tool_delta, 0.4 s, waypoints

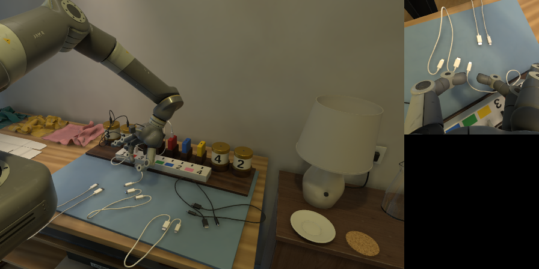R -237 530 784, -47 85 -25, -66 -14 74, 19, tips 0 -22 158, 30 124 158, 0 21 160, -30 125 157. Base. Camera 627, 2 45 89, 100 -4 0

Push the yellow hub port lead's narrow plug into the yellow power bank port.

R484494531500501503499t500500500i500501500m500500500r500500500
